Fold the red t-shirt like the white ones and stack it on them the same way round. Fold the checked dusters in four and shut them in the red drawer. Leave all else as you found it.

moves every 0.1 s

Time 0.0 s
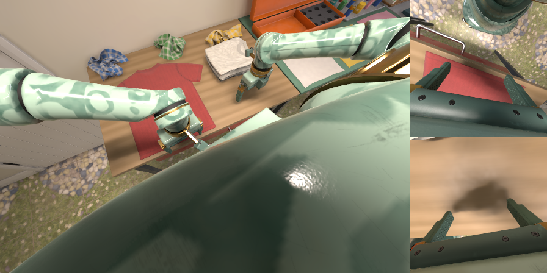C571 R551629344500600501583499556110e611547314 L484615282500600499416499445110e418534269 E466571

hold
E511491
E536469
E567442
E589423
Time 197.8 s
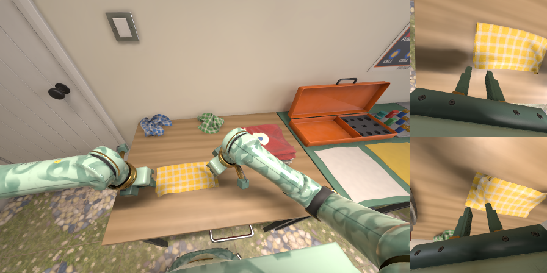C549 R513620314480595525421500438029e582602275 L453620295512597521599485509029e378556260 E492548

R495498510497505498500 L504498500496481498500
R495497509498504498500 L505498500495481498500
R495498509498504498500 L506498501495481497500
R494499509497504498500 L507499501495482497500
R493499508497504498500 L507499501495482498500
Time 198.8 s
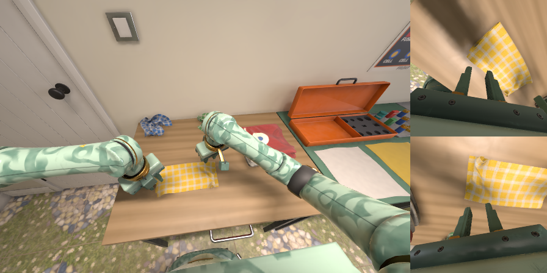C549 R506619323491598516412500452029e571594288 L459619296508599512568486571029e385555270 E492548

R492500506497505498500e492490511 L507500502498481499500
R491501506497505498503e492488512 L508500502498481499503
R491501506497505498500 L508501502498481499500
R491502505496505499500 L508502501499480499500
R491502504496504499500 L509502501499480499500
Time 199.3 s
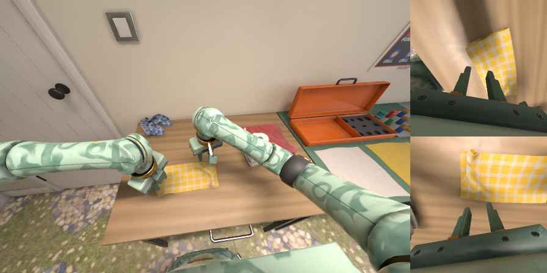C549 R502620326496599511408500460032e566590293 L463620297506599511539488591032e390554275 E492548

R491502504497505499500 L509502502499481498500
R490501504497505498500 L509502502498481498500
R490501503497505498500 L508503502498481499500
R491502502497504498500 L508502502499481499500
R492503501497504499500 L508502502499481499500
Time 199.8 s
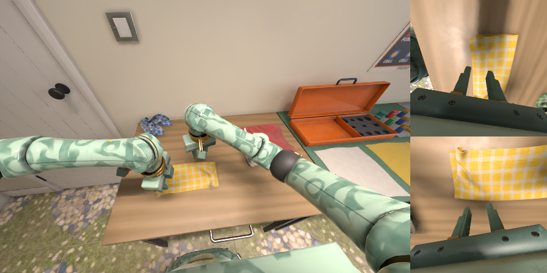C549 R497621328499600505405501468032e559587295 L468621298504599510505490599032e395555279 E492548

R491503501497504499500 L508503502499480499500
R491503501497503500500 L508503502500480499500
R491503500497502500500 L508503502501481498500
R492503500498502500500 L508504503501481498500
R492504500498502500500 L508505502501481499500
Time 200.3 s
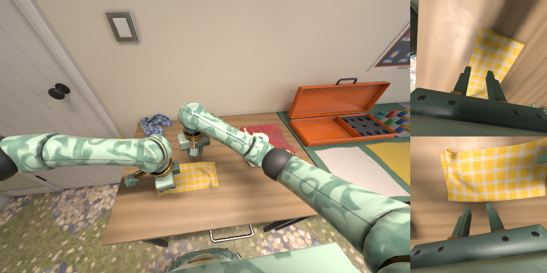C549 R492623329500600499404500473032e553585296 L472623299502599511469490595032e400555282 E492548

R492505500497503500500 L508505502501480499500
R492505499497503499500 L508505502500480499500
R491505499498502499503 L508505502500481499503
R492505499498502500500 L508505502501481499500
R493505498498502500500 L507505502501480499500
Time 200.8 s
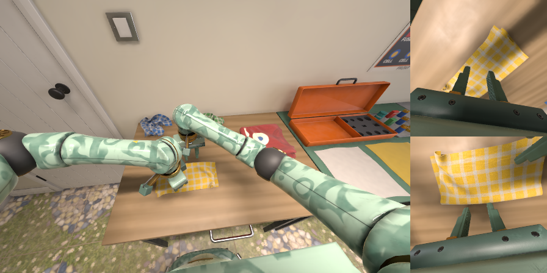C549 R488626329501600494403500477035e548585296 L476626301499599512438490578035e406556285 E492548

R494505498498502500500 L506505501500480498500
R494505498498502500500 L505505501501481498500
R494505498498502500500 L506505502501481498500
R494505498499502499500 L506505502501481498500
R494505499499502499500 L506505502501481497500
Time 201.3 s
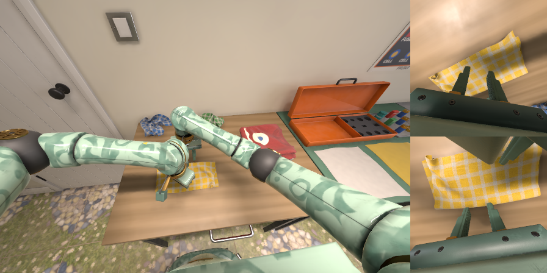C549 R484629328502599490402500481035e543584295 L479629302498599512414492551035e410557287 E492548

R495505499499502500500 L505505501501481497500
R495505498499502500500 L505505501501481497500
R495506498 L505506501501481497500
R495505498499501500500 L504506502501481497500
R496506498499502500500 L504506502501481497500
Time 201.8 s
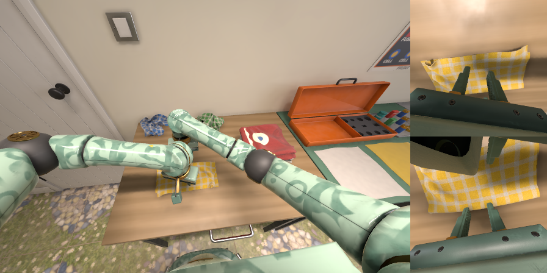C549 R482632327502599488401500484035e540584294 L482632303498599513402496518035e413559287 E492548

R496506498499502500500 L504505501501481498500
R497506498 L503506501501481498500
R497504499499501500500 L502505501501484498500
R498503499 L502503500501489498500
L502501500500494499500
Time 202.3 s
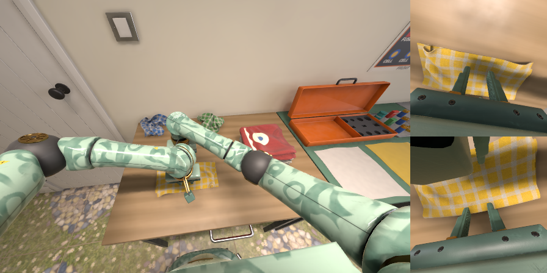C549 R480635327502599486401500486035e538584293 L483635304498599514401499488035e415561288 E492548

hold
hold
hold
R500504499501501500500 L501504497
R500509498502501500500 L503509495499501499500
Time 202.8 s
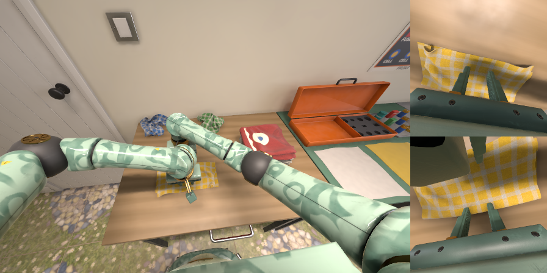C549 R480637327502599487401500487035e538585293 L484636303498599513401500486035e415562288 E492548

R500511497503500500500 L504512494498501499500
R500509497 L503511495498501499500
R501506498 L502507496
R501502499 L501503498499500500500
hold
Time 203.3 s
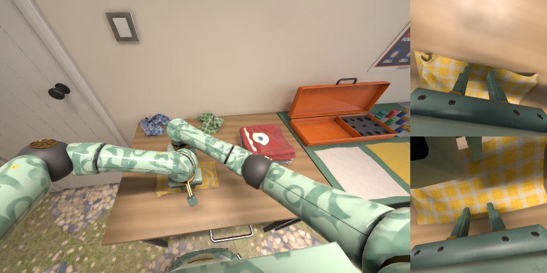C549 R480640326502599489401500487035e539587291 L485640301499599511401500487035e416565287 E492548

R500499500501500500497
hold
hold
R500500499
R500501499 L500500500
R500502499 L500501500
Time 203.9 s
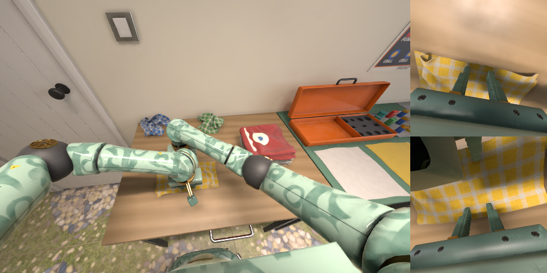C549 R480640326502599490401501487032e539587291 L485641301499599511401500487035e416565287 E492548

R500503499500500500503 L500502500
R500503499 L500502500
R500502499 L500502500
R500502499500500500497 L500502500
R500503499 L500503499
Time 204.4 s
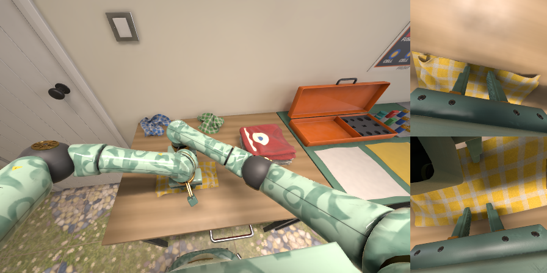C549 R480642325502599490401501487032e539587291 L485642301499599510401500487035e416566287 E492548

R500503499
R500503500 L500502500500500500497
R501503499 L500502501500500500496
R501503499 L500502500
R500503499499500500503
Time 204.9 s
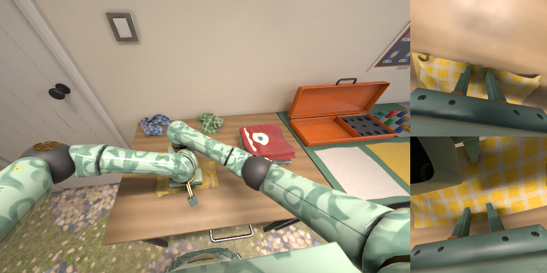C549 R480642326502599490401500487033e539588291 L485643302499599510401500487031e416566287 E492548

hold
hold
L500502500500500500503
hold
hold
L499502500
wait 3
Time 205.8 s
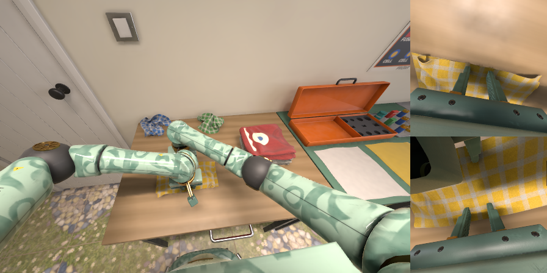C549 R480642326501599490401500487034e539588291 L485642302499599510401500487034e416567287 E492548

R500502499500500500493 L499502500500500500493
hold
R501502500
R501503500
R501503500500501500496 L500503500500500500495
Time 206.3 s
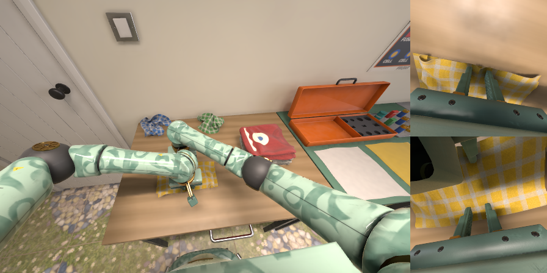C549 R480642326501599490401500487024e539588291 L485642302499599510401500487023e416567287 E492548

hold
R501502499499500499493 L499502501500500500494
hold
R501503500500500500495 L499502500500500500495
L500502500
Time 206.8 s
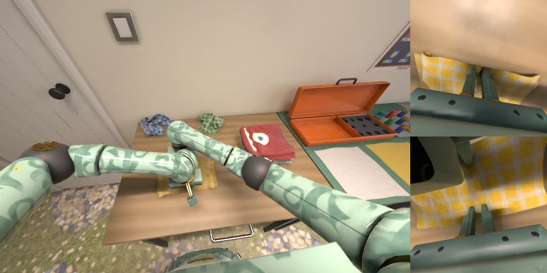C549 R480642326501599490401500487013e539588291 L485642302499599510401501487013e416567287 E492548

R501503500500500500496 L500502500501500500496
hold
R501503499499500499496 L499502500500500500497
hold
R501502500
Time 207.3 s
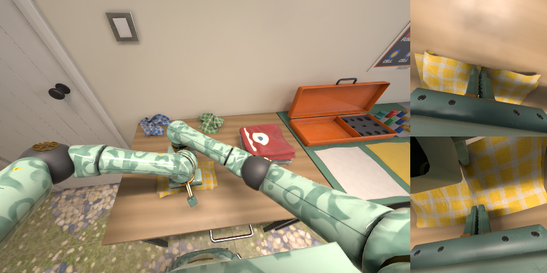C549 R480642326502599489401500487003e538587291 L485642301499599511401501488004e416567286 E492548

hold
R501503499500500500495
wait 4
L500503500
R501502500
L499502500
R501503499
hold
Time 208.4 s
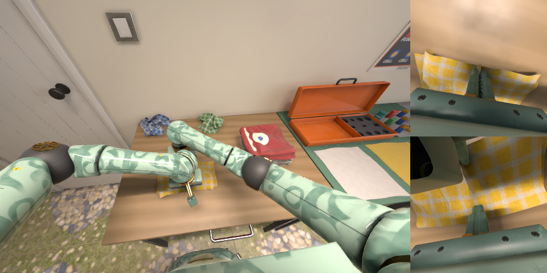C549 R480642326501599490401500487000e539588291 L485642302499599511401501488004e416567286 E492548

hold
hold
hold
hold
hold
hold
hold
R501502500
hold
R501503499
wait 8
R501502500
hold
R501503499
hold
hold
hold
hold
hold
hold
hold
R501502500
hold
R501503499
hold
hold
hold
L500503500
hold
hold
L499502500
hold
hold
R501502499
hold
R501503500
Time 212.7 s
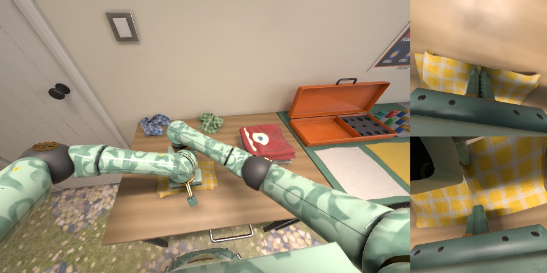C549 R480642326501599490401500487000e539588291 L485642301500599511401501488004e416567286 E492548

hold
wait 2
R501500500
hold
R501499500
R501497500
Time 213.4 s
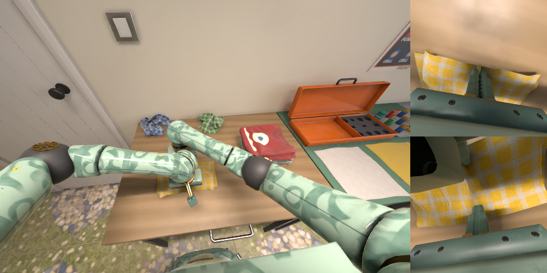C549 R480642326502599489401500487000e539587291 L485642301500599511401501488004e416567286 E492548

R501495500
R500495500
R500496500
R500497500
hold
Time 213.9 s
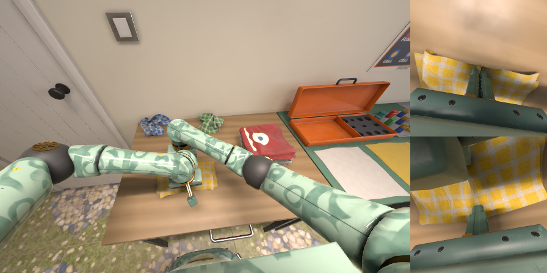C549 R480640326502599489401500487000e539587291 L485642301500599511401501488004e416567286 E492548

R500499500
hold
hold
L500500500
hold
L500500500500500500495
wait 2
L500500500500500500510
